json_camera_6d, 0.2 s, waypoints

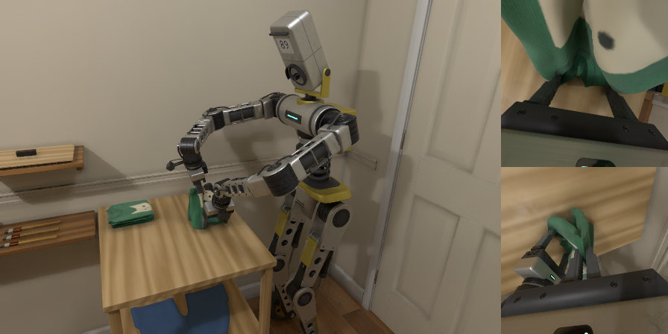R -202 86 1312, 6 77 64, -38 -57 72, 8. L -142 221 1331, -24 70 68, 88 -15 46, 84. Base. Camera 1488, 2 -93 -36
{"right": {"position": [-0.202, 0.086, 1.312], "rotation": [-0.922, 0.291, -0.257, -0.383, -0.572, 0.725], "gripper": 0.008}, "left": {"position": [-0.142, 0.221, 1.331], "rotation": [-0.419, -0.701, 0.577, 0.877, -0.147, 0.458], "gripper": 0.084}, "base": [0.000, 0.000, 0.000]}

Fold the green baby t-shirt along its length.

{"right": {"position": [-0.198, 0.092, 1.305], "rotation": [-0.921, 0.292, -0.259, -0.384, -0.563, 0.732], "gripper": 0.008}, "left": {"position": [-0.136, 0.227, 1.323], "rotation": [-0.423, -0.699, 0.577, 0.876, -0.153, 0.457], "gripper": 0.084}, "base": [0.000, 0.000, 0.000]}
